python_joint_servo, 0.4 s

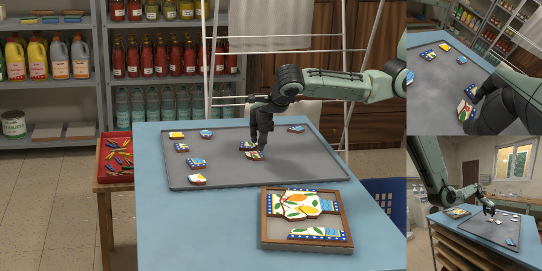R joints -38 12 87 -37 -94 88, 553 217 65, 7 6 -100, 61 -80 -1, 22, tips 19 28 149, 20 85 150, 8 52 90, -13 48 80. Torso joints 798. Base. Camera 53 1732 758, 38 -84 -39, -91 -41 1
arm.servo_j([-0.668, 0.215, 1.521, -0.644, -1.640, 1.541])
arm.gripper.move(0.022)
arm.move_thumb(0.019, 0.028, 0.149)
arm.move_index(0.020, 0.085, 0.150)
arm.move_middle(0.008, 0.052, 0.090)
arm.move_ring(-0.013, 0.048, 0.080)
torso.move(0.798)
base.move(0.000, 0.000, 0.000)

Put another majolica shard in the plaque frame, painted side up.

arm.servo_j([-0.646, 0.237, 1.469, -0.655, -1.645, 1.595])
arm.move_middle(0.008, 0.052, 0.089)
arm.move_ring(-0.013, 0.048, 0.079)
